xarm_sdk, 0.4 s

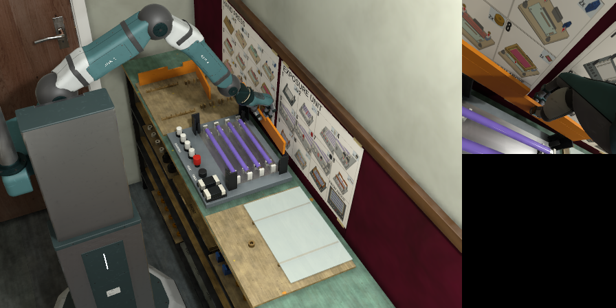R 65 -666 981, 8 -13 -99, -14 -98 12, 3, tips 15 38 124, 24 55 125, 7 58 125. Base. Camera -1279 75 2225, 66 -31 -68, -42 -91 0
arm.set_servo_cartesian([64.9, -666.1, 980.7, 173.4, -5.7, -7.3])
arm.set_gripper_position(27)
arm.move_thumb(14.9, 38.3, 124.3)
arm.move_index(23.5, 55.2, 125.2)
arm.move_middle(6.8, 57.7, 124.6)
base.move(0.0, 0.0, 0.0)

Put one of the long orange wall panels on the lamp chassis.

arm.set_servo_cartesian([66.8, -665.0, 967.1, 172.9, -5.6, -7.2])
arm.set_gripper_position(0)
arm.move_thumb(17.2, 54.4, 118.9)
arm.move_index(22.0, 45.9, 121.5)
arm.move_middle(6.3, 52.5, 122.3)
base.move(0.1, 0.0, 0.0)
